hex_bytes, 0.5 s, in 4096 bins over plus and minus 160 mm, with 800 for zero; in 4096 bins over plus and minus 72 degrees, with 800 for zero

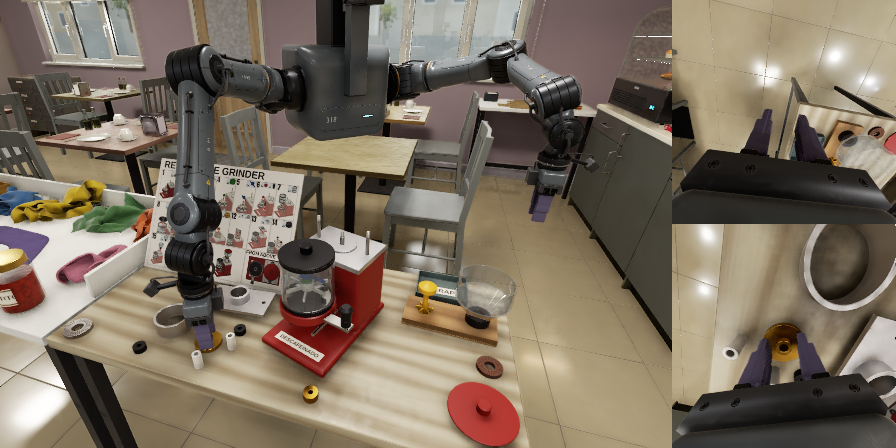R -276 582 571, 0 100 0, -23 0 97, 37. L 516 396 813, 0 100 0, -29 0 -96, 34. Base. Camera 1344, 0 47 88, 100 -1 0

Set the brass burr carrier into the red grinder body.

7FF7FF8007F580A801D3E800800800800800800A43800800800
